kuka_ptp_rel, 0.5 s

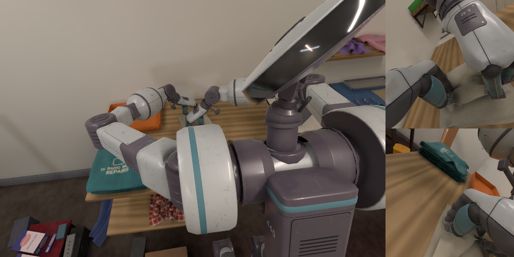R joints 100 21 -96 90 91 -47 -28, 658 157 807, 1 -4 -100, -4 100 -4, 2, tips 21 46 153, 30 68 155, 6 70 155. L joints 94 46 -85 82 107 -47 -51, 786 174 810, 2 -5 -100, -30 95 -6, 5, tips 22 -45 153, 30 -70 155, 6 -71 155. Torso joints 454. Base. Camera -178 213 1660, 71 -3 -71, -11 -99 -6

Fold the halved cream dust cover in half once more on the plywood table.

R: PTP_REL {A1 -0.01, A2 -0.06, A3 0.01, A4 -0.06, A5 0.00, A6 -0.01, A7 0.01}
R: GRIP(0.0)
R: SET_thumb({thumb_x 0.8, thumb_y 7.7, thumb_z -2.4})
R: SET_index({index_x -0.3, index_y -8.4, index_z -2.5})
R: SET_middle({middle_x -0.1, middle_y -7.6, middle_z -1.4})
L: PTP_REL {A1 0.04, A2 -0.03, A3 0.06, A4 -0.09, A5 0.05, A6 -0.11, A7 -0.05}
L: GRIP(0.0)
L: SET_thumb({thumb_x 0.0, thumb_y -5.6, thumb_z 0.3})
L: SET_index({index_x 0.0, index_y 5.7, index_z -0.7})
L: SET_middle({middle_x 0.0, middle_y 7.1, middle_z 0.1})
